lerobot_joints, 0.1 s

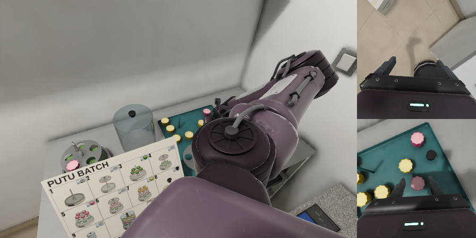R joints 80 114 -134 89 -10 -14 -54, 184 -730 69, 26 -47 -85, -88 -47 0, 60. L joints 22 2 15 75 -56 -93 41, 557 263 85, 10 0 -99, 0 -100 0, 110. Torso joints 856. Base. Head -66 45. Camera 87 -79 750, 28 -65 -71, -92 -40 0
{"right_j1.pos": 79.8, "right_j2.pos": 113.5, "right_j3.pos": -134.3, "right_j4.pos": 88.7, "right_j5.pos": -10.3, "right_j6.pos": -14.3, "right_j7.pos": -54.3, "right_grip.pos": 55, "left_j1.pos": 22.2, "left_j2.pos": 2.0, "left_j3.pos": 15.1, "left_j4.pos": 75.4, "left_j5.pos": -56.0, "left_j6.pos": -92.7, "left_j7.pos": 40.9, "left_grip.pos": 100, "t1.pos": 855.6, "forward.pos": 0.0, "left.pos": 0.0, "turn_left.pos": 0.0, "pan.pos": -66.3, "tilt.pos": 44.7}

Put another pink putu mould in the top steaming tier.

{"right_j1.pos": 80.0, "right_j2.pos": 112.9, "right_j3.pos": -135.3, "right_j4.pos": 88.2, "right_j5.pos": -9.6, "right_j6.pos": -14.4, "right_j7.pos": -53.8, "right_grip.pos": 55, "left_j1.pos": 22.2, "left_j2.pos": 1.9, "left_j3.pos": 15.2, "left_j4.pos": 75.5, "left_j5.pos": -56.1, "left_j6.pos": -92.7, "left_j7.pos": 40.9, "left_grip.pos": 100, "t1.pos": 855.5, "forward.pos": 0.0, "left.pos": 0.1, "turn_left.pos": 0.0, "pan.pos": -66.2, "tilt.pos": 44.7}
